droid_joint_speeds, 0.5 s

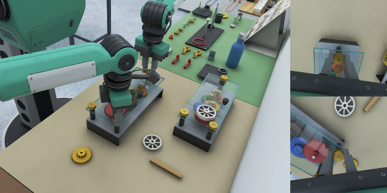R joints 93 43 -92 107 -88 89 -165, 561 -184 106, 0 0 -100, 75 -66 0, 24. L joints 92 30 -90 110 91 -90 166, 513 70 106, 0 0 -100, 100 -7 0, 24. Torso joints 505. Base. Camera 843 -570 605, -35 67 -65, 85 52 9

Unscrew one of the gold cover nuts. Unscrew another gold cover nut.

[-0.01, 0.01, 0.00, 0.01, -0.02, -0.02, -0.05, 0.69, 0.00, 0.00, -0.01, -0.01, 0.01, 0.01, -0.01, 0.69, 0.006, 0.000, 0.000, 0.000]
